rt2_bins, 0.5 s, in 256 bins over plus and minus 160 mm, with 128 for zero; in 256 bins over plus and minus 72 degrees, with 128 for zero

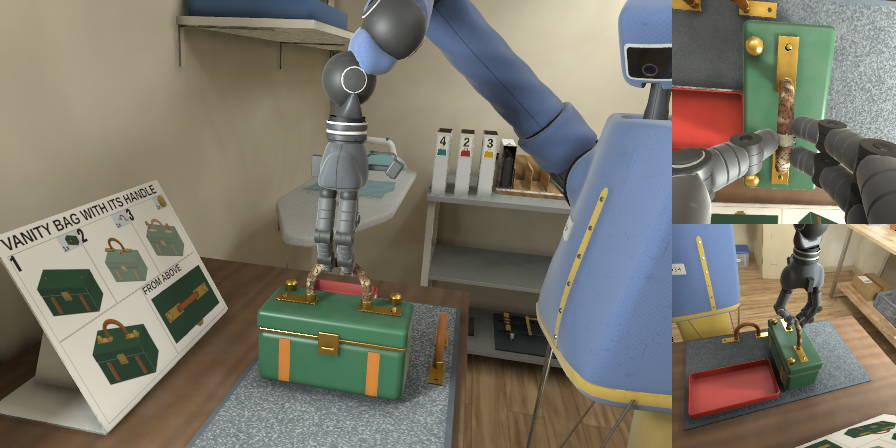R 574 247 218, 0 1 -100, 11 99 1, 9, tips 0 -16 176, 15 16 178, -15 16 178. Camera 497 1051 496, 10 -96 -27, -99 -12 5

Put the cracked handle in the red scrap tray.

0 128 128 135 128 128 128 255 128 128 128 128 128 128 128 128 128
